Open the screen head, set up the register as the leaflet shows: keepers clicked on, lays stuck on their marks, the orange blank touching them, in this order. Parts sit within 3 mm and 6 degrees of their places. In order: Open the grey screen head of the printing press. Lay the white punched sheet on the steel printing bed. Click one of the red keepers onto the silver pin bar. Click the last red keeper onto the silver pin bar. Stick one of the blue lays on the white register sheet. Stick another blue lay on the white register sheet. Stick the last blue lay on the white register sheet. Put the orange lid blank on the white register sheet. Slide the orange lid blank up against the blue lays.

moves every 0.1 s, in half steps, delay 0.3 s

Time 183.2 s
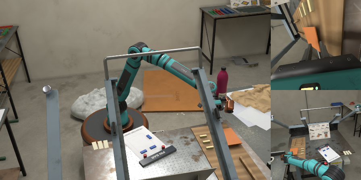C529 R612761595513553416491585553026

R501512470
R501504480
hold
hold
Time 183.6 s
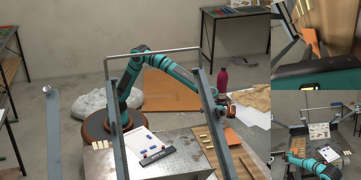C529 R614765588513553417491585553026

R498498500498500500487
hold
R498498502
R498498502500500500497
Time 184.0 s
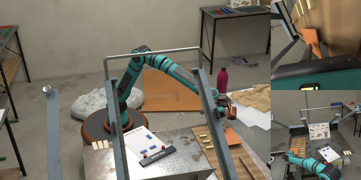C529 R614766586513553416491585553026

R498496502
R498488500494500499497
R498478500486500498495
R498468498479500494500
